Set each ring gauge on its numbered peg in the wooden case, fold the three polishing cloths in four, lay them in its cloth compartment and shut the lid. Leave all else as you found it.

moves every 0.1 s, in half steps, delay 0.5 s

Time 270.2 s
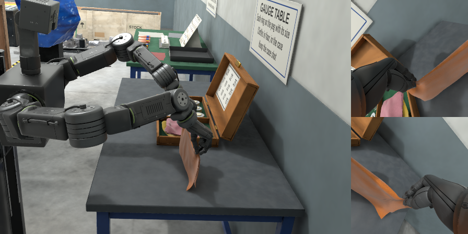C523 R529637512500600500599500515000t512532605i521541605m506542605r491536547l482535543e450595457 L521638568500600499401500485000t513467605i520459605m506459605r491464547l482465543e452583627

R501494502 L500494503
R504488502 L504488502
R510478503 L508478504
R512470503 L512470503
R515464503 L515464503503500500500
R515464503 L514464502
R511470501 L511468501
R508478501 L507478502
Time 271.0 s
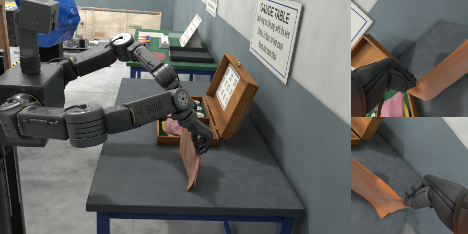C523 R529637512500600500599500515000t512532605i521541605m506542605r491536547l482535543e450595457 L521637569500600499401500485000t513467605i520459605m506459605r491464547l482465543e452583627

R504486502 L502486503
L500494503
hold
hold
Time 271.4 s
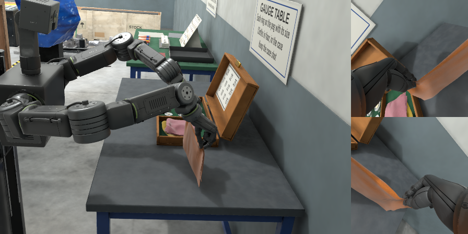C523 R532631512500600500599500515000t512532605i521541605m506542605r491536547l482535543e451593460 L524631569500600500401500485000t513467605i520459605m506459605r491464547l482465543e452581625

hold
hold
hold
hold
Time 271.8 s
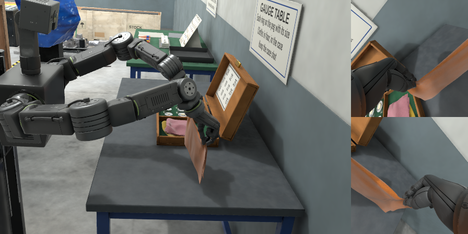C523 R534629512500600500599500515000t512532605i521541605m506542605r491536547l482535543e452592461 L525629569500600501401500485000t513467605i520459605m506459605r491464547l482465543e452581624

hold
R492504499 L493504501
R486510498 L487510500
R478520497502500499500 L479520499499500498500
R469528496 L470528498
R459532497 L459532497e494500515
R452530494 L452530494e493496513
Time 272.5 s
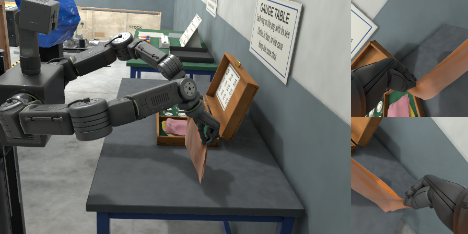C523 R534629512500600500599500515000t512532605i521541605m506542605r491536547l482535543e452592461 L525629569500600501401500485000t513467605i520459605m506459605r491464547l482465543e452581624

R448526493 L447526494499500498500e491494515
R447522494502500499500 L445524495
R447522494500500497500 L445524495500500497500
R447524494 L447524494
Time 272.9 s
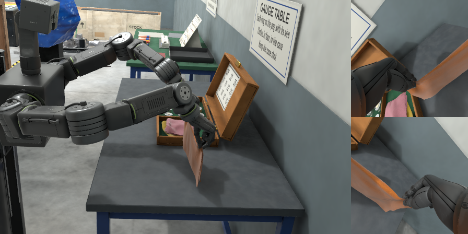C523 R530633512501600500599499515000t512532605i521541605m506542605r491536547l482535543e450594458 L522633568501600500401501485000t513467605i520459605m506459605r491464547l482465543e452581626

R447526494500500497500 L449526494500500497500
R447528494 L449526494e494488499
R449528494500500497500 L449528494500500497500e491476492
R449530494500500497500 L449530494e494478489
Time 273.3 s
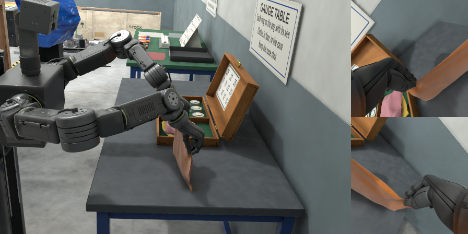C523 R521638511502600501599498515000t512532605i521541605m506542605r491536547l482535543e446596452 L513638567502600500401502485000t513467605i520459605m506459605r491464547l482465543e450580629

R449532494500500497500 L449532494500500497500
R452534494500500497500 L452534494500500497500
R455536495500500497500 L455536495502500496500
R456538496502500496500 L456538496502500496500
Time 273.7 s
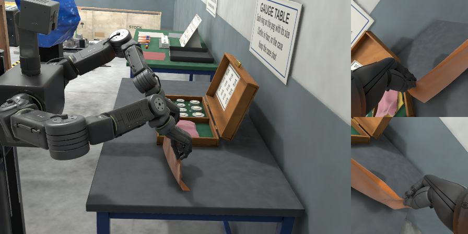C523 R512642509504600501599496514000t512532605i521541605m506542605r491536547l482535543e441598446 L504642566504600500401504485000t513467605i520459605m506459605r491464547l482465543e449580630

R458540495501500494500 L458540495501502494500e505500481
R458542495501500494500 L458542495501500494500e503490472
R461542495501500494500 L461542495501500494500e505494468
R461544495501500494500 L461544495501500494500e510506471
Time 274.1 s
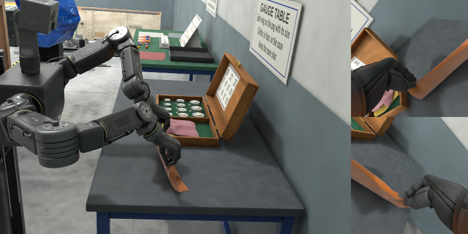C523 R504648508506600501599494514000t512532605i521541605m506542605r491536547l482535543e436601441 L496648565506600500401506485000t513467605i520459605m506459605r491464547l482465543e449577629

R463544496 L462544497501500494500
R465544497501500494500e484516487 L465546497501500494500
R466544496501500494500 L468546498501500494500
R468544498501500494500 L469542496501500494500
